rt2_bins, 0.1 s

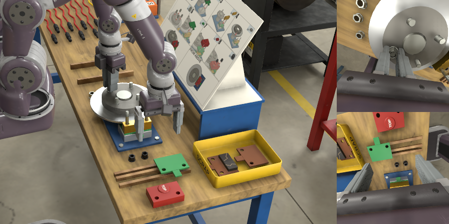R 374 -279 161, 0 0 -100, -100 4 0, 94. L 356 49 104, 0 1 -100, 25 -97 -1, 18. Base. Camera -112 -1325 1070, 35 72 -59, 91 -40 6

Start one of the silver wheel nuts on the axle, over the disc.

0 128 128 128 128 128 128 1 127 128 128 130 127 93 170 128 128 128
